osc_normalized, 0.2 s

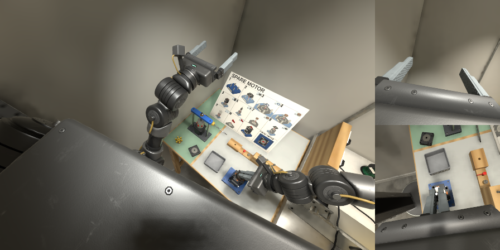R 348 -126 137, 14 52 -84, 96 -27 0, 6. L 544 138 521, 93 -30 20, -32 -95 7, 110. Base. Camera 113 30 770, 48 24 -85, 44 -90 0

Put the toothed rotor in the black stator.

[0.001, 0.003, -0.031, 0.000, 0.000, 0.000, 0.99, 0.000, 0.000, 0.000, 0.000, 0.000, 0.000, -1.00, 0.000, 0.000, 0.000]
